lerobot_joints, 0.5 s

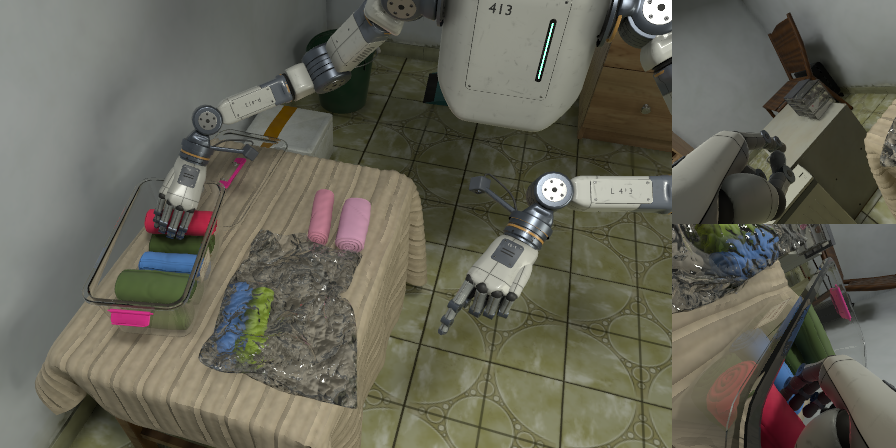R joints -19 35 44 68 -111 48 96, 283 -587 596, 9 -39 -92, 97 24 0, 55, tips 15 12 124, 21 82 125, 4 81 125, -13 81 121, -28 83 109. L joints 40 40 -80 119 -7 -60 71, 428 22 708, 33 -12 -94, -87 35 -35, 0, tips 32 -78 94, 29 -110 121, 5 -40 64, -10 -38 58, -22 -38 55. Torso joints 443. Camera 979 1 1458, -65 -23 -72, -31 95 -2
{"right_j1.pos": -18.6, "right_j2.pos": 34.9, "right_j3.pos": 43.7, "right_j4.pos": 68.5, "right_j5.pos": -111.1, "right_j6.pos": 48.1, "right_j7.pos": 95.9, "right_grip.pos": 57, "right_thumb_x.pos": 15.1, "right_thumb_y.pos": 11.9, "right_thumb_z.pos": 123.8, "right_index_x.pos": 20.8, "right_index_y.pos": 82.0, "right_index_z.pos": 124.8, "right_middle_x.pos": 4.3, "right_middle_y.pos": 81.3, "right_middle_z.pos": 124.7, "right_ring_x.pos": -12.8, "right_ring_y.pos": 81.3, "right_ring_z.pos": 121.2, "right_little_x.pos": -27.7, "right_little_y.pos": 83.4, "right_little_z.pos": 109.4, "left_j1.pos": 40.0, "left_j2.pos": 40.2, "left_j3.pos": -79.8, "left_j4.pos": 119.4, "left_j5.pos": -7.4, "left_j6.pos": -59.9, "left_j7.pos": 70.6, "left_grip.pos": 0, "left_thumb_x.pos": 32.5, "left_thumb_y.pos": -78.0, "left_thumb_z.pos": 94.4, "left_index_x.pos": 28.6, "left_index_y.pos": -109.8, "left_index_z.pos": 121.4, "left_middle_x.pos": 5.1, "left_middle_y.pos": -40.2, "left_middle_z.pos": 63.8, "left_ring_x.pos": -10.0, "left_ring_y.pos": -37.5, "left_ring_z.pos": 58.4, "left_little_x.pos": -22.2, "left_little_y.pos": -37.7, "left_little_z.pos": 54.9, "t1.pos": 442.5}

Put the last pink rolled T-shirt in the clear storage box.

{"right_j1.pos": -25.6, "right_j2.pos": 36.9, "right_j3.pos": 48.7, "right_j4.pos": 82.3, "right_j5.pos": -113.6, "right_j6.pos": 54.4, "right_j7.pos": 108.1, "right_grip.pos": 56, "right_thumb_x.pos": 15.0, "right_thumb_y.pos": 12.0, "right_thumb_z.pos": 124.8, "right_index_x.pos": 20.7, "right_index_y.pos": 82.2, "right_index_z.pos": 124.8, "right_middle_x.pos": 4.3, "right_middle_y.pos": 81.1, "right_middle_z.pos": 125.7, "right_ring_x.pos": -12.8, "right_ring_y.pos": 81.7, "right_ring_z.pos": 121.2, "right_little_x.pos": -27.6, "right_little_y.pos": 83.6, "right_little_z.pos": 109.4, "left_j1.pos": 39.9, "left_j2.pos": 40.2, "left_j3.pos": -79.8, "left_j4.pos": 119.4, "left_j5.pos": -7.4, "left_j6.pos": -59.9, "left_j7.pos": 70.6, "left_grip.pos": 0, "left_thumb_x.pos": 33.1, "left_thumb_y.pos": -78.4, "left_thumb_z.pos": 94.9, "left_index_x.pos": 28.5, "left_index_y.pos": -109.9, "left_index_z.pos": 121.3, "left_middle_x.pos": 5.1, "left_middle_y.pos": -40.2, "left_middle_z.pos": 63.7, "left_ring_x.pos": -10.0, "left_ring_y.pos": -37.5, "left_ring_z.pos": 58.7, "left_little_x.pos": -21.9, "left_little_y.pos": -37.1, "left_little_z.pos": 54.7, "t1.pos": 442.6}
